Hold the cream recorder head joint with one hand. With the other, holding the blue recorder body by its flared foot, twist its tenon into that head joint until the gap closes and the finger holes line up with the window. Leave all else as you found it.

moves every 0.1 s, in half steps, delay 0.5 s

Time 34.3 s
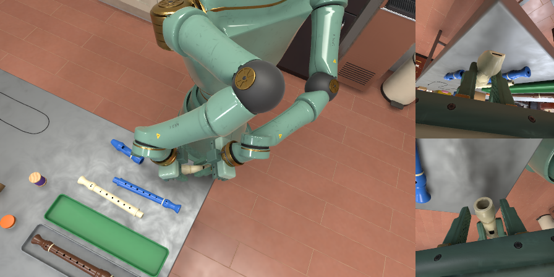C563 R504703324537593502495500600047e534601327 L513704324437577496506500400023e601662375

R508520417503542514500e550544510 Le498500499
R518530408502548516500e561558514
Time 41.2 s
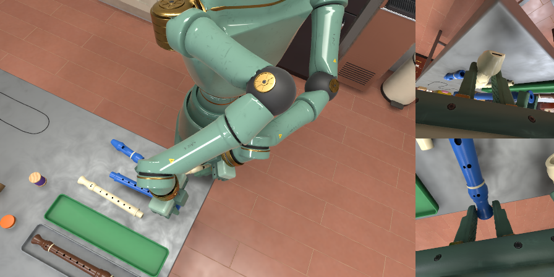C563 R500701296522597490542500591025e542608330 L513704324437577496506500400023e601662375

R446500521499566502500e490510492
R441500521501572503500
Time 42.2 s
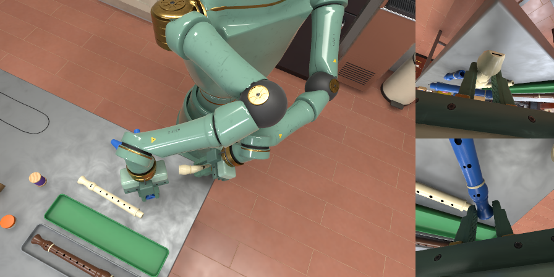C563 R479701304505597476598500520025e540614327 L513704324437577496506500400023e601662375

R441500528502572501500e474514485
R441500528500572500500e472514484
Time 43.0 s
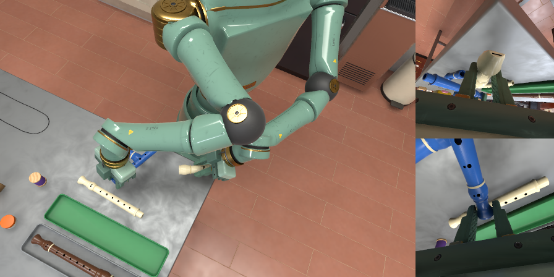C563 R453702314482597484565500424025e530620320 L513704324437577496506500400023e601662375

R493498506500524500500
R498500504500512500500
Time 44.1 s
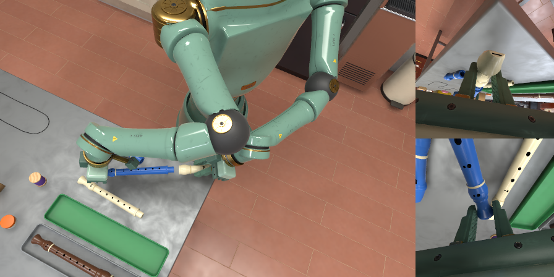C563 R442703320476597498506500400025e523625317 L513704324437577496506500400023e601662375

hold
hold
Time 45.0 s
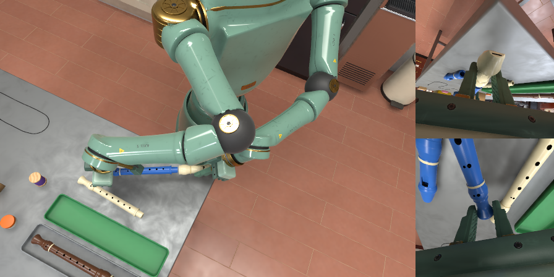C563 R445704321475596511505513401025e527626318 L513704324437577496506500400023e601662375

hold
hold
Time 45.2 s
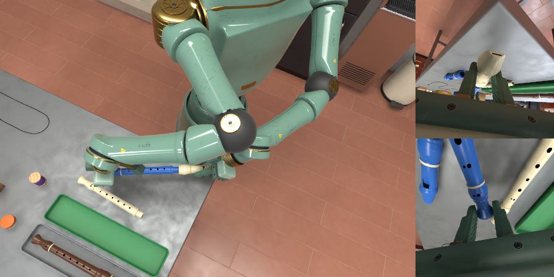C563 R446704321475596511505513401025e528626318 L513704324437577496506500400023e601662375

R508498501484500498500
R514500502468500498500
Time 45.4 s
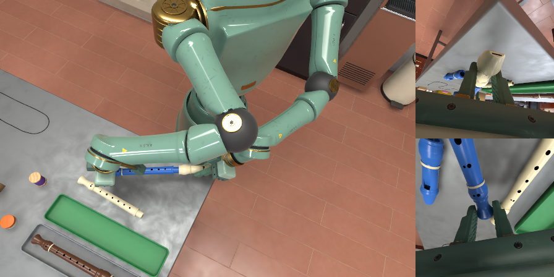C563 R446704321475596511505513401025e528626319 L513704324437577496506500400023e601662375

R521498502462500497500
R522498500462500497500
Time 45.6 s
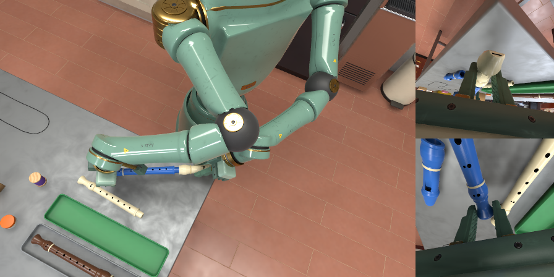C563 R447704321475596511505513401025e529626319 L513704324437578496506500400023e601662375

R518498499460500497500
R516498498465500496500
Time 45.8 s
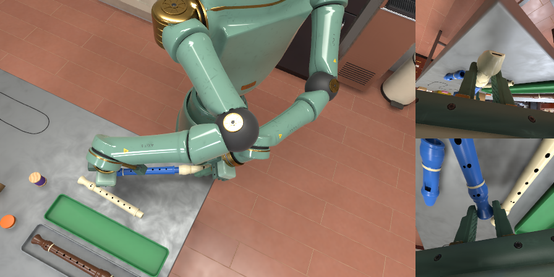C563 R447704321475596510505512401025e529626319 L513704324437578496506500400023e601662375

R513498501493500497500e500490500
R507500503520500498500e507476503
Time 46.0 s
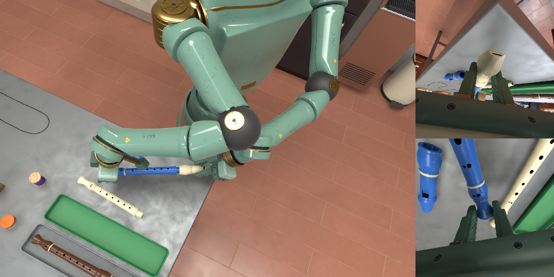C563 R449704321476597498504499400025e529625319 L514704324437578497506500400023e601662375

R507500503535498499500e508474506
R507498503539498501500
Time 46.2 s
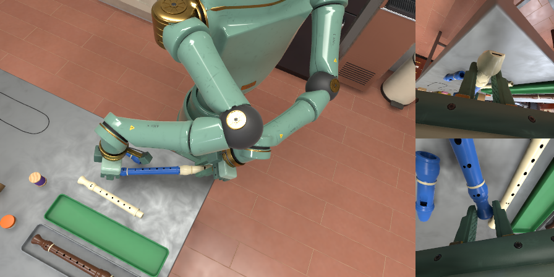C563 R450704321476596485504485401025e531625320 L514704324438578496506500400023e602662375

R507498503539500501500
R506498502537500500500
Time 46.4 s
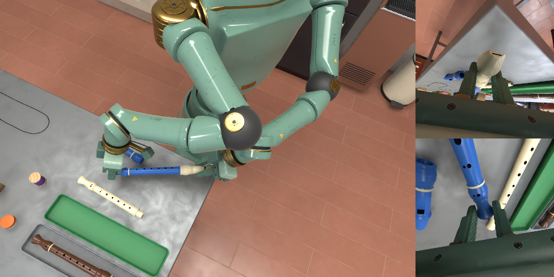C563 R451704321476594475504475403025e530626320 L514704324437578496506500400023e602661375

R501498503526500500500
R495498502513500499500
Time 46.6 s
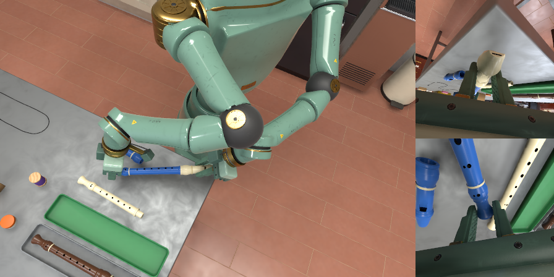C563 R451704321476596484504485401025e530624320 L514704324437578497506500400023e602662375

R493498501
R493498501
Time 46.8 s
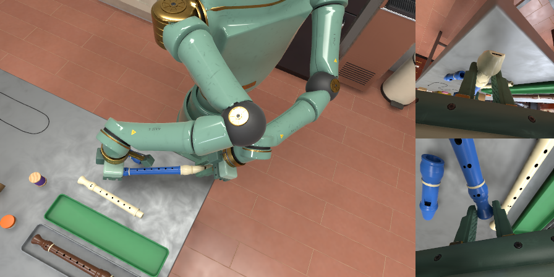C563 R451704321475597497504498400025e531623320 L514704324437578497506501400023e602662375

hold
R497498501
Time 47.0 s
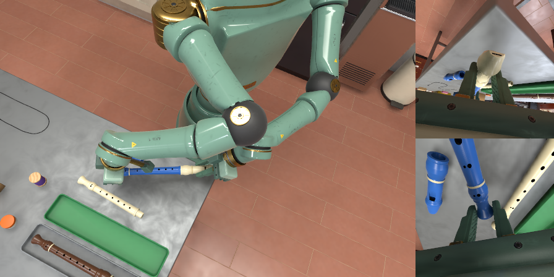C563 R451704321475596509504511401025e532623321 L514704324437578497506500400023e602662375

hold
hold
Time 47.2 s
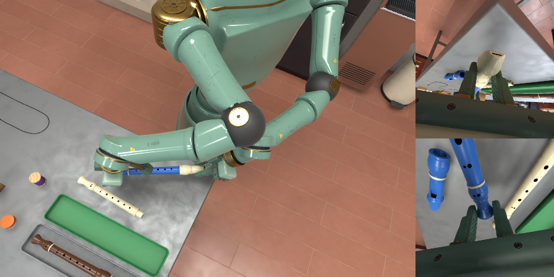C563 R450704322475596512505514401025e531623320 L513704324437578496506500400023e601662375

R502508501 L502508501
R504518502e500510500 L502518501
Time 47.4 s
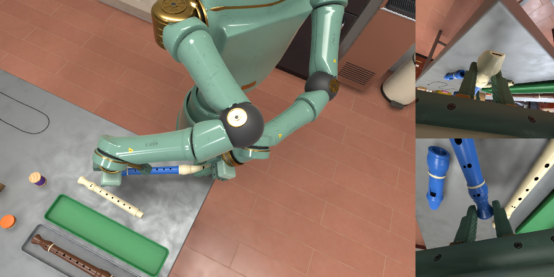C563 R450704322475596512505514401025e531623320 L513704324437577496506500400023e601662375

R504530502e498518499 L502528501
R502536501e494526498 L499534502
R502536501e498526499 L497534501
R502528501 L497526501
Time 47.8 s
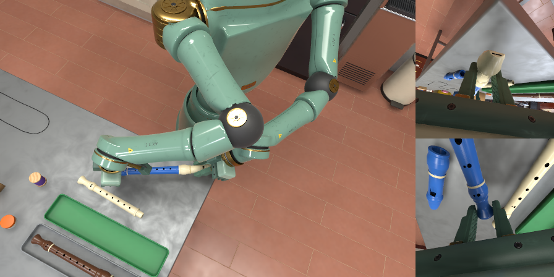C563 R450704322475596512505514401025e530623320 L513704324437577496506500400023e601662375

R502518501 L497516501
R502510501 L497510501
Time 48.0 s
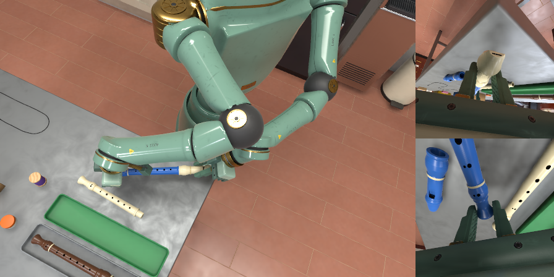C563 R450706322475596512505514401025e531625320 L513706324437577497506500400023e601663375

hold
hold
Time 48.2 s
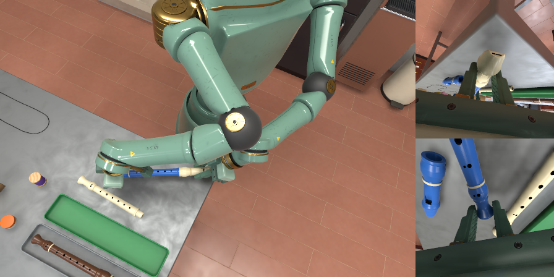C563 R450709322475596513505514401025e530627320 L513710324437577497506500400023e600664376

hold
R502500501500500500512 L497498501500500500519
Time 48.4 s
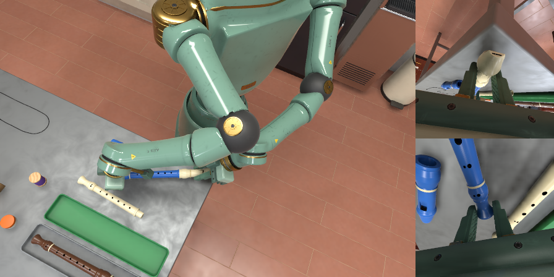C563 R450713322475596513504514401025e530630320 L513713324437578497506500400023e599665377

hold
L499498502
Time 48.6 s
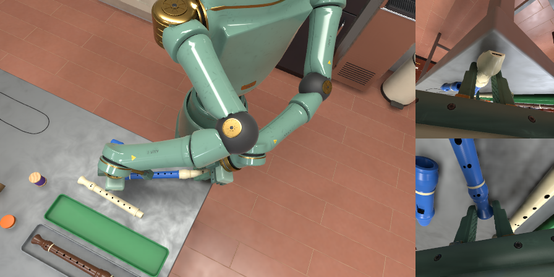C563 R450714322475596512504514401025e530631320 L513714324437578497506500400023e598666377

hold
R502488501 L506490502
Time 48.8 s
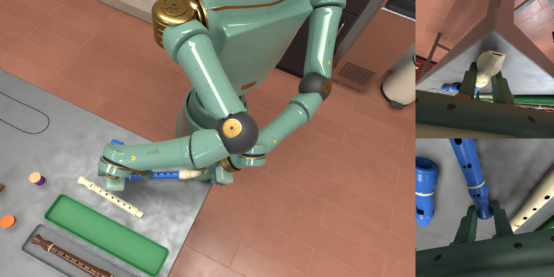C563 R450714322475596512504514401025e530631320 L513715324437578497506500400023e598666377

R504470500 L513474501
R508442497 L523448501
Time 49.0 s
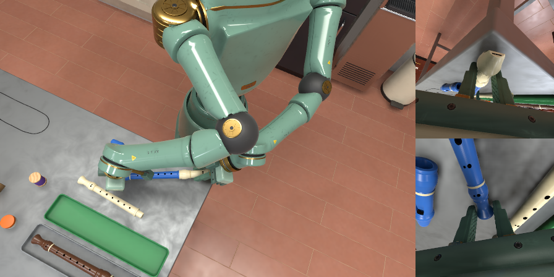C563 R450714322475596512504514401037e530631320 L513715324437578497506500400023e598666377

R513410495e518428509 L533420503
R515402495e520420515 L537414504
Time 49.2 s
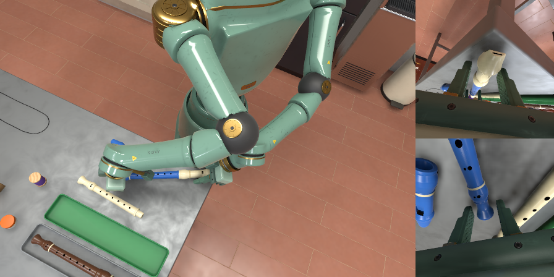C563 R450714322475596513504514401037e530631320 L513714324437578497506500400042e598666377

R512418496 L531428504
R505448498 L518452503
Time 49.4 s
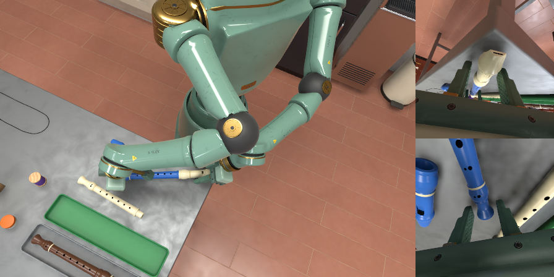C563 R451714322475596513504514401037e530631320 L513714324437578497506500400042e599666377

R502478501 L506478500
R500494500
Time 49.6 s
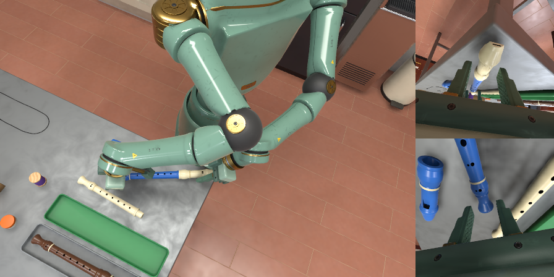C563 R451708321475596512505514401037e532627320 L515709324437578496506500400042e602664376

hold
hold
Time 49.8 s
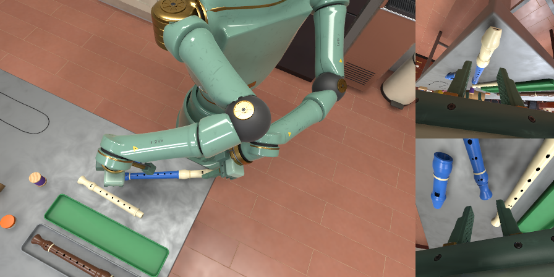C563 R453698320475596512505514401037e534618322 L519700325437578496506500400042e608661374

hold
hold
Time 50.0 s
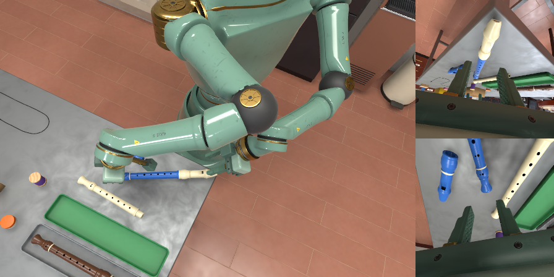C563 R454692320475596512505514401037e535614323 L522694325437578496506500400042e611658374

hold
hold
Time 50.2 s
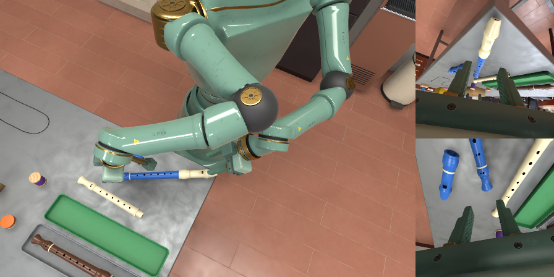C563 R454691320475596512505514401037e535613324 L522694325437578496506500400042e611658374

hold
hold
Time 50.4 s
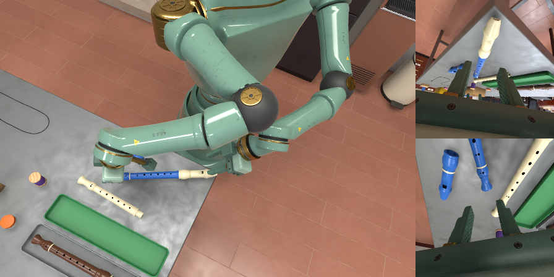C563 R454691320475596512505514401037e535613323 L522694325437578497506500400042e611658374

hold
hold
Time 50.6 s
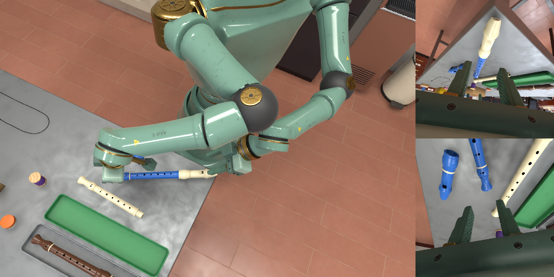C563 R454691320475596512505514401037e535613323 L522694325437578497506500400042e611658374

hold
hold
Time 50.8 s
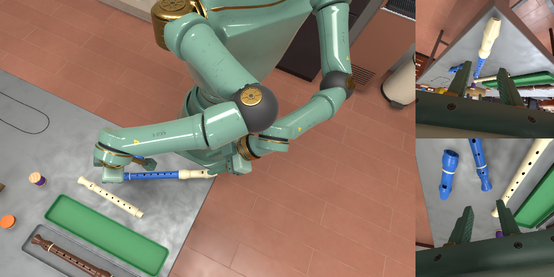C563 R454691320475596512505514401037e535613323 L522694325437578497506500400042e611658374

hold
hold
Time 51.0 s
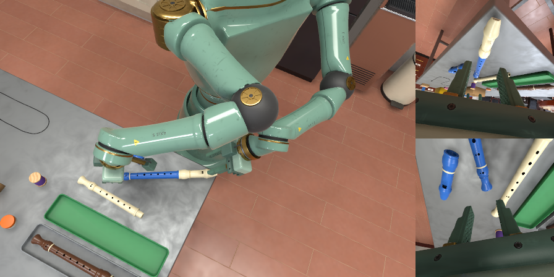C563 R454691320475596512505514401037e535613323 L522694325437578497506500400042e611658374

done
